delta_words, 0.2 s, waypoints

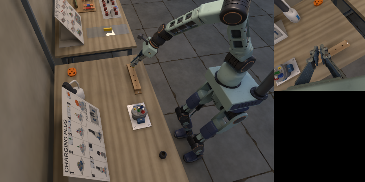R 15 812 841, -56 83 3, 4 -1 100, 7. Base. Camera 999, 3 79 61, 100 -4 0

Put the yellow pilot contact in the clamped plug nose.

R right 3 near 54 ccw 1 close 7 B500500500
